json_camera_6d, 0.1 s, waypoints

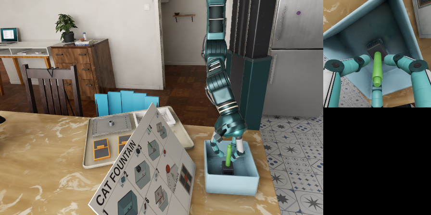R 229 156 757, 9 88 47, -38 -40 83, 30, tips 0 -23 153, 20 12 152, -21 12 152. Base. Camera 592, -6 -89 -46
{"arm": {"position": [0.229, 0.156, 0.757], "rotation": [-0.922, 0.250, -0.295, -0.377, -0.403, 0.834], "gripper": 0.030, "thumb": [0.000, -0.023, 0.153], "index": [0.020, 0.012, 0.152], "middle": [-0.021, 0.012, 0.152]}, "base": [0.000, 0.000, 0.000]}

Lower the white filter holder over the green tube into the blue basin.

{"arm": {"position": [0.225, 0.128, 0.744], "rotation": [-0.922, 0.250, -0.296, -0.376, -0.402, 0.835], "gripper": 0.031, "thumb": [0.000, -0.024, 0.152], "index": [0.021, 0.012, 0.152], "middle": [-0.021, 0.012, 0.152]}, "base": [0.000, 0.000, 0.000]}
